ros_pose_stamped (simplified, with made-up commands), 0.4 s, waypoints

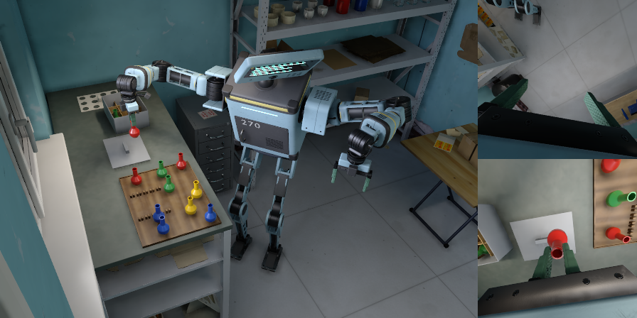R 299 -576 205, 0 0 -100, 64 77 0, 21. L 378 456 264, 0 0 -100, 0 100 0, 110. Base. Camera 1674 485 1376, -72 -27 -64, -38 93 3
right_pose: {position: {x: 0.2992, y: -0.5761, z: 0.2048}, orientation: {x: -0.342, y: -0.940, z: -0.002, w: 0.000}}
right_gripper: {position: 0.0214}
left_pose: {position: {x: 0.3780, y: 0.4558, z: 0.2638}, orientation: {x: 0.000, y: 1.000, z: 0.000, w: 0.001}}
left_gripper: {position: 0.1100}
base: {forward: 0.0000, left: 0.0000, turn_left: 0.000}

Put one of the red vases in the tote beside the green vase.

right_pose: {position: {x: 0.2121, y: -0.6962, z: 0.2033}, orientation: {x: -0.343, y: -0.940, z: 0.000, w: 0.002}}
right_gripper: {position: 0.0001}
left_pose: {position: {x: 0.3779, y: 0.4558, z: 0.2619}, orientation: {x: 0.000, y: 1.000, z: 0.000, w: 0.000}}
base: {forward: 0.0001, left: -0.0001, turn_left: 0.000}
